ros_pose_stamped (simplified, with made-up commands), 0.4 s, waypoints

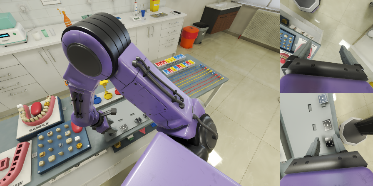R 386 -199 58, -15 -37 -92, -91 41 -1, 46. L 380 448 343, 0 0 -100, 0 100 0, 94. Base. Head -53 48. Camera 98 -62 650, 40 -53 -75, -80 -61 0
right_pose: {position: {x: 0.3855, y: -0.1987, z: 0.0577}, orientation: {x: 0.531, y: -0.823, z: 0.115, w: 0.168}}
right_gripper: {position: 0.0457}
left_pose: {position: {x: 0.3797, y: 0.4481, z: 0.3426}, orientation: {x: 0.000, y: 1.000, z: 0.000, w: 0.000}}
left_gripper: {position: 0.0940}
base: {forward: 0.0000, left: 0.0000, turn_left: 0.000}
head: {pan: -0.920, tilt: 0.845}

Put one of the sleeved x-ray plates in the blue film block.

right_pose: {position: {x: 0.3847, y: -0.1871, z: 0.0235}, orientation: {x: 0.551, y: -0.808, z: 0.116, w: 0.170}}
left_pose: {position: {x: 0.3797, y: 0.4477, z: 0.3426}, orientation: {x: 0.000, y: 1.000, z: 0.000, w: 0.000}}
